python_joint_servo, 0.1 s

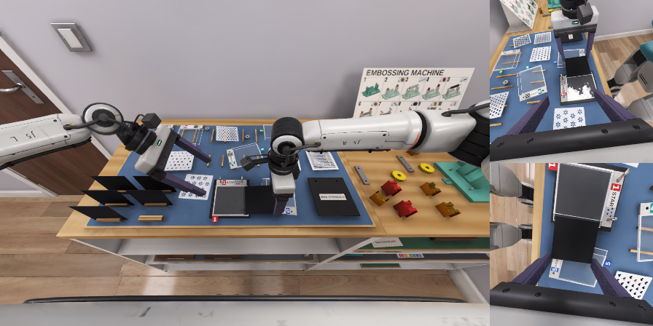R joints 88 28 -102 108 -97 81 -10, 401 -98 881, 1 -5 -100, 100 1 1, 99. L joints 84 60 -94 107 -63 54 -55, 436 123 959, 0 -66 -75, -100 -1 1, 112. Torso joints 393. Base. Head 0 50. Camera 147 0 1358, 64 0 -77, 0 -100 0
right.servo_j([1.531, 0.493, -1.778, 1.889, -1.695, 1.420, -0.169])
right.gripper.move(0.099)
left.servo_j([1.464, 1.045, -1.643, 1.870, -1.092, 0.943, -0.953])
left.gripper.move(0.112)
torso.move(0.393)
base.move(0.000, 0.000, 0.000)
head.move(-0.001, 0.874)

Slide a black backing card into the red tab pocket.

right.servo_j([1.523, 0.472, -1.779, 1.877, -1.700, 1.417, -0.157])
right.gripper.move(0.096)
left.servo_j([1.524, 0.973, -1.667, 1.791, -1.169, 1.029, -0.881])
head.move(0.002, 0.873)
